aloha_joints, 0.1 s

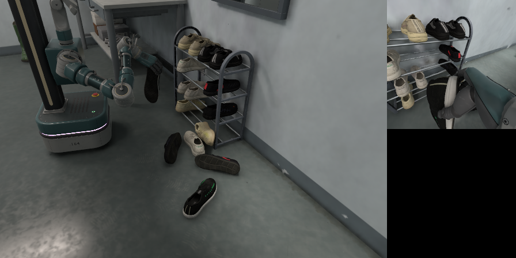R joints 68 38 -51 130 38 -111 106, 518 -74 465, 34 34 -88, 80 -59 8, 69, tips 18 -3 124, 22 81 125, 3 80 126, -14 75 120, -28 75 109. Torso joints 51. Base. Camera 362 -1561 1057, 21 80 -57, 97 -25 2
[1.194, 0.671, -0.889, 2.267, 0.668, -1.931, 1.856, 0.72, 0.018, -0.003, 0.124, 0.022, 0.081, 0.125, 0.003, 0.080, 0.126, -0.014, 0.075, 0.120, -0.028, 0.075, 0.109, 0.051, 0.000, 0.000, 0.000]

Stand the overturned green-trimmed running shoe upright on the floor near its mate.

[1.283, 0.689, -0.963, 2.411, 0.704, -1.949, 2.243, 0.56, 0.016, 0.032, 0.124, 0.021, 0.065, 0.122, 0.004, 0.068, 0.124, -0.012, 0.067, 0.118, -0.028, 0.075, 0.109, 0.050, 0.000, 0.000, 0.000]
